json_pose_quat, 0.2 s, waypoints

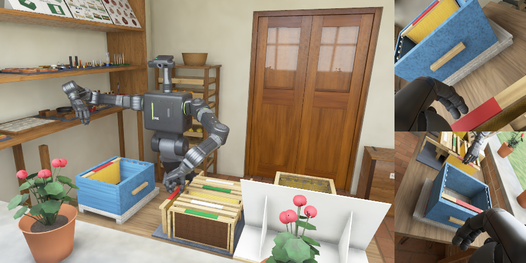R 359 -362 371, 0 0 -100, 34 94 0, 28, tips 15 25 124, 23 67 126, 7 68 125, -10 40 66, -21 39 59. L 535 329 151, -1 1 -100, -2 100 1, 27, tips 15 -26 124, 23 -68 126, 7 -68 125, -10 -40 66, -22 -40 59. Base. Camera 1606 874 785, -89 -37 -27, -38 92 1
{"right": {"position": [0.359, -0.362, 0.371], "rotation": [0.000, -0.173, -0.985, 0.000], "gripper": 0.028, "thumb": [0.015, 0.025, 0.124], "index": [0.023, 0.067, 0.126], "middle": [0.007, 0.068, 0.125], "ring": [-0.010, 0.040, 0.066], "little": [-0.021, 0.039, 0.059]}, "left": {"position": [0.535, 0.329, 0.151], "rotation": [0.003, 0.009, -1.000, -0.005], "gripper": 0.027, "thumb": [0.015, -0.026, 0.124], "index": [0.023, -0.068, 0.126], "middle": [0.007, -0.068, 0.125], "ring": [-0.010, -0.040, 0.066], "little": [-0.022, -0.040, 0.059]}, "base": [0.000, 0.000, 0.000]}

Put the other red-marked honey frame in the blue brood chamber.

{"right": {"gripper": 0.027, "little": [-0.022, 0.040, 0.059]}, "left": {"gripper": 0.023, "thumb": [0.015, -0.029, 0.124], "index": [0.023, -0.064, 0.126], "middle": [0.006, -0.065, 0.125]}}
